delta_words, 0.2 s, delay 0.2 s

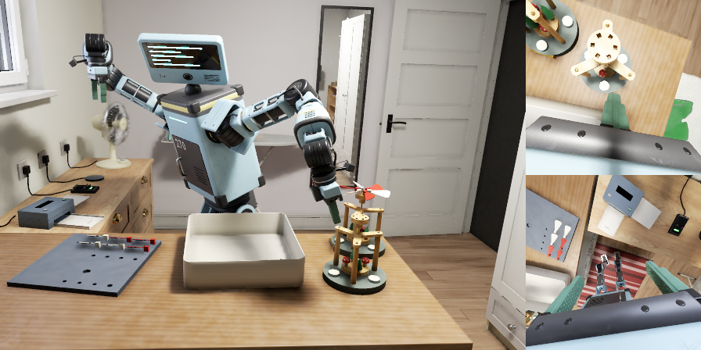R -642 176 1706, 0 100 0, -58 0 82, 110. L 231 449 1171, 33 94 5, 13 0 -99, 0. Base. Camera 666, 1 27 96, 100 -3 0

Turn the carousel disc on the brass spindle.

R right 0 L left 4 down 48 near 11 tipaway 4 ccw 21 tipright 12 open 1 B500500500
